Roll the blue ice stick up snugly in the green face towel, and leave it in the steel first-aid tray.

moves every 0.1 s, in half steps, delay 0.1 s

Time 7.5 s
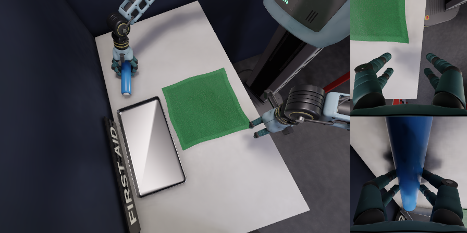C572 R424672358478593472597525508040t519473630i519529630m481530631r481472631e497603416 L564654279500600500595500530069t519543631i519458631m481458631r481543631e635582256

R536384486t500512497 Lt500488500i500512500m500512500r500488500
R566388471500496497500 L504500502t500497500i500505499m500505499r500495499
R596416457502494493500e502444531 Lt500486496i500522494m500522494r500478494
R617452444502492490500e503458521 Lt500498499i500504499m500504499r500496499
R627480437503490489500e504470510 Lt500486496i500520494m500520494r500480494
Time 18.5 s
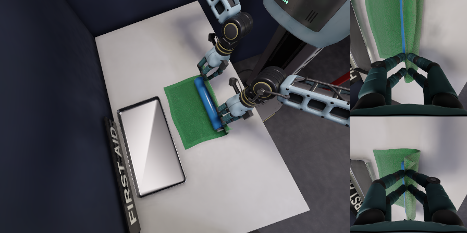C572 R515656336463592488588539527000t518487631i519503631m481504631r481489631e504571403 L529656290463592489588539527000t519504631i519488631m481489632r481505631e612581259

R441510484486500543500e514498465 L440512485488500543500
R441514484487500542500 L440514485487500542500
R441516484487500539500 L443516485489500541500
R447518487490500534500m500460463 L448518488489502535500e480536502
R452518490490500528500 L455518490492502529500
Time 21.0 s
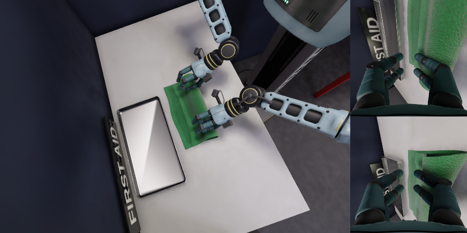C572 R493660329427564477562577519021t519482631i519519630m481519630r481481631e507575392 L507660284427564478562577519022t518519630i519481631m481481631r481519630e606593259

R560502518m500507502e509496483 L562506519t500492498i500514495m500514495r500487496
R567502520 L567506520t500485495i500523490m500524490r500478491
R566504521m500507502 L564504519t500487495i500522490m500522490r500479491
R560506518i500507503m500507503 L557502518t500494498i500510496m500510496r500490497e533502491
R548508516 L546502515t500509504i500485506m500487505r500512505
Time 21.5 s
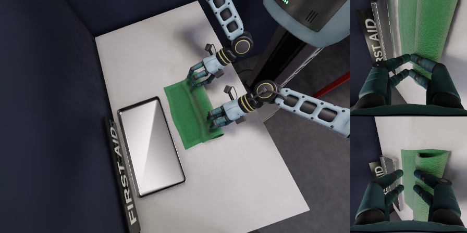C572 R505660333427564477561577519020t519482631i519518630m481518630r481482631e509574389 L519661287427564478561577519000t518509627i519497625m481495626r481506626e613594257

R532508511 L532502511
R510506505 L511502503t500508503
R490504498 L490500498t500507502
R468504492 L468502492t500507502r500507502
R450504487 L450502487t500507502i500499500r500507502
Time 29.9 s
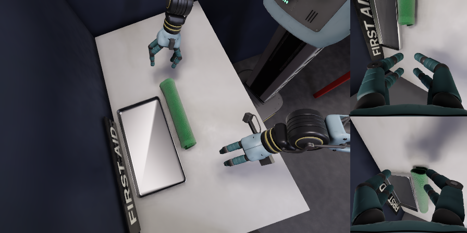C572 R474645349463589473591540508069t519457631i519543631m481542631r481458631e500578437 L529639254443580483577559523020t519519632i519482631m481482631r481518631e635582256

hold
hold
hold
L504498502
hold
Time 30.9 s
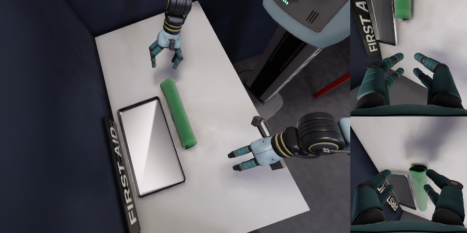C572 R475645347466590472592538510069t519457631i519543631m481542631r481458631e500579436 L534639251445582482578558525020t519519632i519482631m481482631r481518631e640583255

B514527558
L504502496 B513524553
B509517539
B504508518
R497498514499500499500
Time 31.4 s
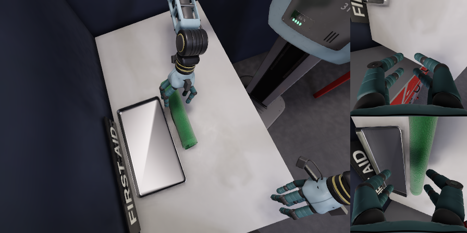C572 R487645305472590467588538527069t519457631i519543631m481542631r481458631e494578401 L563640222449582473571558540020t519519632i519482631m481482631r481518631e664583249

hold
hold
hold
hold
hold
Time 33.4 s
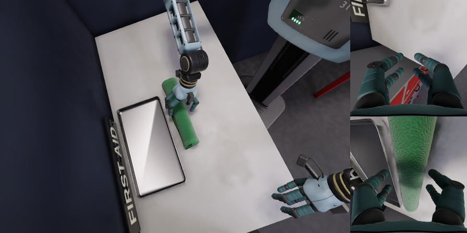C572 R488666304472590467589537527079t519452631i519547631m481547631r481453631e492585393 L562640224449582472572558539020t519519632i519482631m481482631r481518631e665583249

hold
R500506500
hold
hold
R499502499500502500500t500506500i500495500m500496500r500504500
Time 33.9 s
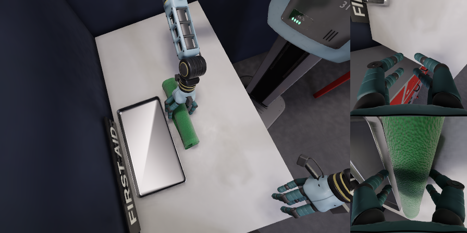C572 R487670303472590467589537527079t519452631i519547631m481547631r481453631e492587390 L562639224449582472572558539020t519519632i519482631m481482631r481518631e665583249

R497506497
Ri500495500m500496500
R499502499497502500500t500505500i500495500m500496500r500504500
Rt500505500i500495500m500496500r500504500
R500500503t500505500i500495500m500496500r500504500
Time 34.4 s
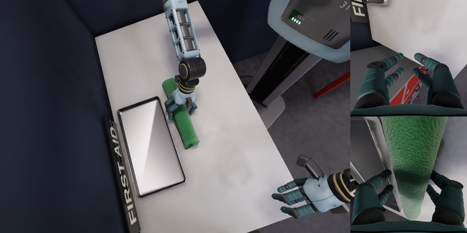C572 R486670302472590467589537526068t519459631i519543631m481544631r481457631e492588389 L562639224449582472572558539020t519519632i519482631m481482631r481518631e665583249

R500500503500500500500t500505500i500495500m500495500r500504500
Rt500505500i500495500r500504500
Rt500505500i500495500m500495500r500504500
Rt500505500i500495500m500495500r500505500
Rt500505500i500501500r500505500
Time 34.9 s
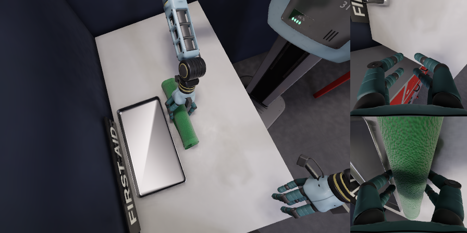C572 R486670303472590466589537526056t519466631i519538631m481540631r481462631e492588390 L562639224449582472572558539020t519519632i519482631m481482631r481518631e665583249

Rt500505500i500501500m500495500r500505500
Rt500505500r500505500
Rt499500500r500505500
Rm500500499r500505500
Rr500506500
hold
Rt501500500m500499500r500506499
Rr500506499
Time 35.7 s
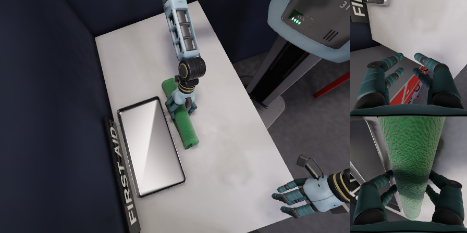C572 R486670303472590466589537526057t518467631i519540631m481541630r481470632e492588390 L562639224449582472572558539020t519519632i519482631m481482631r481518631e665583249

hold
Rt500503500i500495500m500494501
Rt500510498i500485498m500484499r500515496
Rt500515496i500476496m500475496r500524492
Rt500516496i500474495m500473495r500527491
Rt500516496m500473495
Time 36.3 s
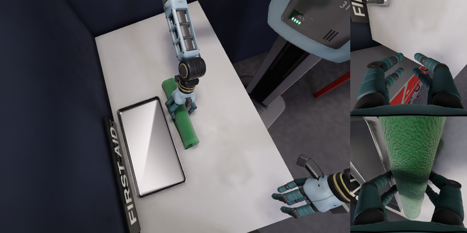C572 R486670303472590466589537526051t519470631i519537631m481539631r481471631e492588390 L562639224449582472572558539020t519519632i519482631m481482631r481518631e665583249

Ri500475495
R501482501
R501450501
R500412500
R496380498e506454521
R479376486500500503500e508454509
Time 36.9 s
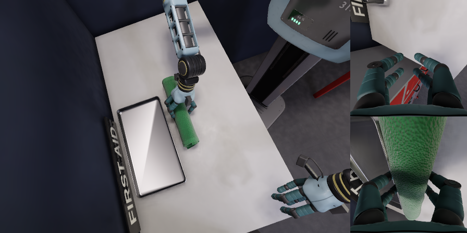C572 R486665302472590466589537526050t519471630i519537631m481539631r481472631e492586391 L562640224449582472572558539020t519519632i519482631m481482631r481518631e665583249

R447398467498500504500e508466485
R416432444498498507500e506486456
R394468429498498507500e505506435
R384492422497498508500e507520420
R381504422497498508500e511534408
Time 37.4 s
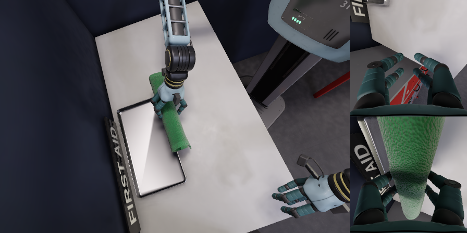C572 R475647295470589466588540526050t519471630i519537631m481539631r481472631e494580388 L562639224449582472572558539020t519519632i519482631m481482631r481518631e665583249

R380508420495498510500e518542399
R380508420495498510500e530550385
R391526429495498510500e541566380 Le494500497
R410552441
R450574464499500501500
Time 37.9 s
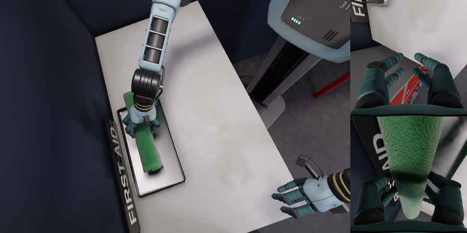C572 R451649278467587464586544527050t519471630i519537631m481539631r481472631e498588368 L562639224449582472572558539020t519519632i519482631m481482631r481518631e665583249

R498580489503500492500
R535570508505500482500
R556554519508500476500
R559538522507500475500
R554530520507500478500
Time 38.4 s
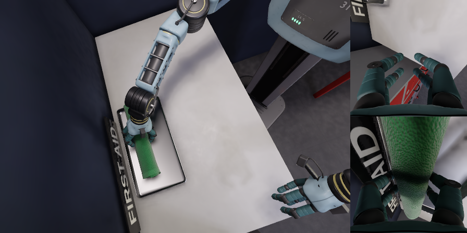C572 R447663274472590466588539528050t519471630i519537631m481539631r481472631e504600357 L562640224449582472572558539020t519519632i519482631m481482631r481518631e665583249

R547524519505500482500
R539520516505500487500
R529514514503500492500
R519508509
Rr500526492
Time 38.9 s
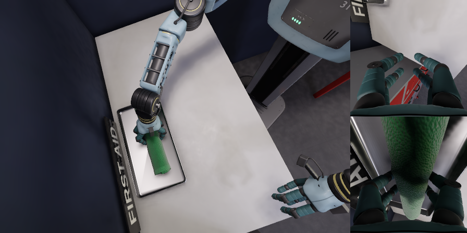C572 R458669277484594469592525529049t519471630i519537631m481539631r481472631e502600360 L562639224449582472572558539020t519519632i519482631m481482631r481518631e665583249

hold
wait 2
Rt500512497i500477496m500476496r500523493
Rt500501500i500489499m500488499r500507499
Rt500488501i500503500m500501500r500490500
Rt500484500i500508500m500506500r500484500
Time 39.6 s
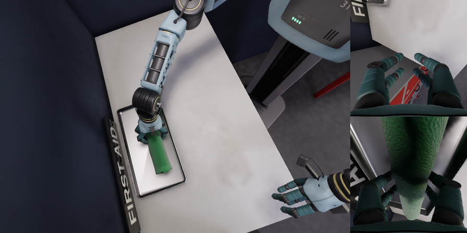C572 R459670277485594469593524529051t519470631i519537631m481539631r481470631e501600361 L562639224449582472572558539020t519519632i519482631m481482631r481518631e665583249

Rt499484500i500510500m500508500r500483500
R500498503t499491500m500508500
R503486509t500498500i500503500m500504500r500495500
R507470513t500501500m500501500
R511444520m500499500r500501500
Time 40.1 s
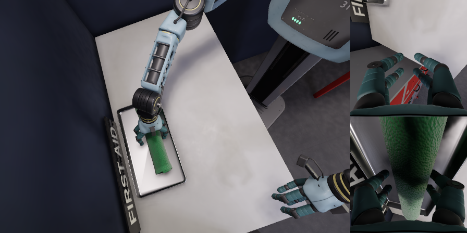C572 R459669278485594470593524529076t518454631i519546631m481546631r481454631e502600361 L562640224449582472572558539020t519519632i519482631m481482631r481518631e665583249

R515420527
R516394532r500501500
R517376533
R516368532
R515370527
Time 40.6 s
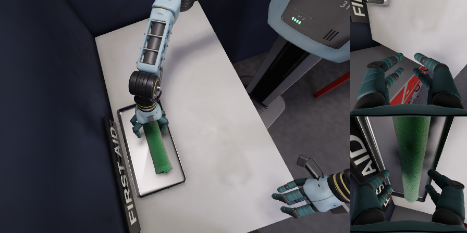C572 R461654282485594470592524529075t518455631i519546631m481546631r481454631e497591370 L562639224449582472572558539020t519519632i519482631m481482631r481518631e665583249

R513384523
R511406517
R507438513
hold
hold
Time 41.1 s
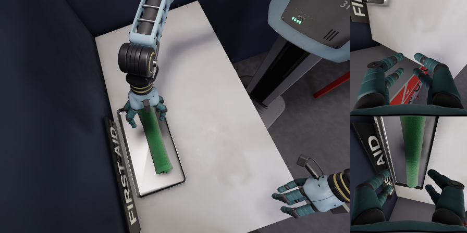C572 R463632286485594470592524529075t518455631i519546631m481546631r481454631e496581376 L562639224449582472572558539020t519519632i519482631m481482631r481518631e665583249

hold
hold
hold
hold
hold
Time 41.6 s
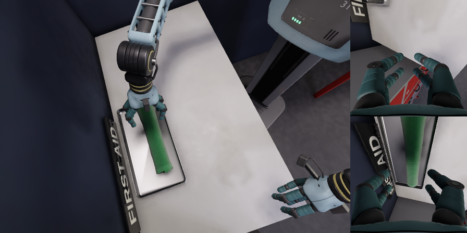C572 R463631286485594470593524529075t518455631i519546631m481546631r481454631e496580376 L562639224449582472572558539020t519519632i519482631m481482631r481518631e665583249

hold
hold
hold
hold
hold
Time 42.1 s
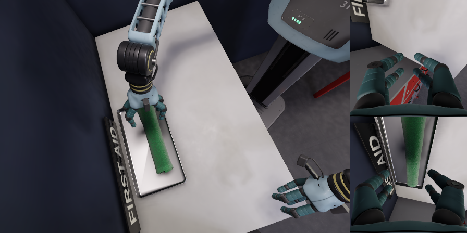C572 R463631286485594470593524529075t518455631i519546631m481546631r481454631e496580376 L562639224449582472572558539020t519519632i519482631m481482631r481518631e665583249

hold
hold
hold
hold
hold
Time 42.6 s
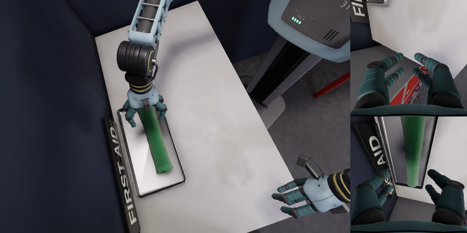C572 R463631286485594470593524529075t518455631i519546631m481546631r481454631e496581376 L562639224449582472572558539020t519519632i519482631m481482631r481518631e665583249

done
